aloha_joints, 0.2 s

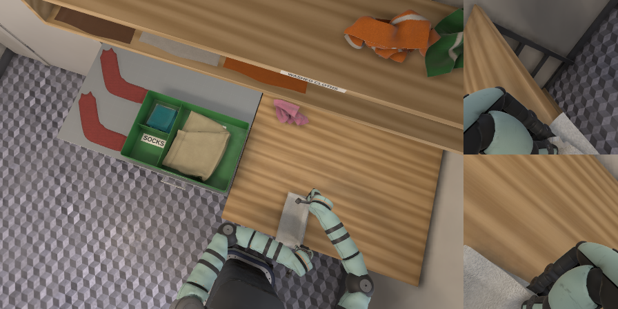R joints 88 32 -74 63 94 -88 87, 629 -82 826, -33 4 -94, 93 -15 -33, 0, tips 11 29 106, 18 41 105, 4 42 106. L joints 75 12 -65 97 79 -104 40, 417 -111 826, 19 35 -91, -22 93 31, 0, tips 11 -32 105, 18 -38 104, 3 -42 105. Torso joints 191. Base. Camera 452 220 2073, 19 8 -98, 38 -93 0
[1.312, 0.205, -1.128, 1.690, 1.375, -1.807, 0.699, 0.00, 0.011, -0.032, 0.105, 0.018, -0.038, 0.104, 0.003, -0.042, 0.105, 1.532, 0.555, -1.298, 1.107, 1.645, -1.532, 1.518, 0.00, 0.011, 0.029, 0.106, 0.018, 0.041, 0.105, 0.004, 0.042, 0.106, 0.191, 0.000, 0.000, 0.000]

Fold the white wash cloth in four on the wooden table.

[1.320, 0.182, -1.135, 1.645, 1.392, -1.808, 0.687, 0.00, 0.017, -0.064, 0.087, 0.014, -0.019, 0.094, 0.004, -0.031, 0.099, 1.520, 0.558, -1.296, 1.099, 1.640, -1.520, 1.520, 0.00, 0.017, 0.065, 0.088, 0.014, 0.020, 0.093, 0.004, 0.029, 0.099, 0.191, 0.000, 0.000, 0.000]
